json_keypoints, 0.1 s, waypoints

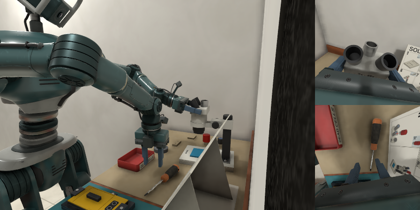R 407 86 93, -1 8 -100, 100 0 -1, 45. L 540 357 237, 97 -4 -25, -4 -100 0, 96. Base. Camera 635 -503 418, -33 93 -18, 94 33 -2
{"right": {"points": [408.1, 76.5, 212.9, 374.7, 86.1, 93.5, 439.7, 85.8, 93.0]}, "left": {"points": [423.8, 362.5, 267.3, 537.4, 299.5, 237.4, 542.4, 415.3, 237.0]}, "base": [0.0, 0.0, 0.000]}

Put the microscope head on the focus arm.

{"right": {"points": [406.9, 75.3, 213.4, 373.8, 85.7, 94.1, 438.8, 85.4, 93.7]}, "left": {"points": [423.8, 362.1, 267.4, 537.7, 304.3, 237.4, 542.0, 410.2, 236.9]}, "base": [0.1, 0.0, 0.000]}
